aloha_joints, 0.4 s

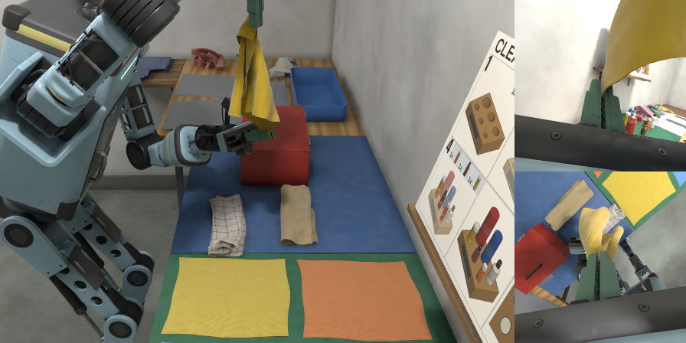R joints 157 25 -94 73 -56 116 -97, 466 -169 539, 1 -2 -100, -50 -87 2, 3. L joints 33 -9 -39 107 -158 10 -21, 494 -130 270, 68 -64 35, -69 -73 1, 2. Torso joints 434. Base. Camera 473 -1208 769, 0 87 -48, 100 0 0
[0.577, -0.162, -0.673, 1.861, -2.756, 0.180, -0.366, 0.02, 2.742, 0.445, -1.640, 1.271, -0.984, 2.016, -1.695, 0.02, 0.434, 0.000, 0.000, 0.000]

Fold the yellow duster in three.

[0.590, -0.169, -0.637, 1.946, -2.758, 0.383, -0.350, 0.00, 2.741, 0.464, -1.645, 1.287, -0.987, 2.013, -1.676, 0.00, 0.434, 0.000, 0.000, 0.000]
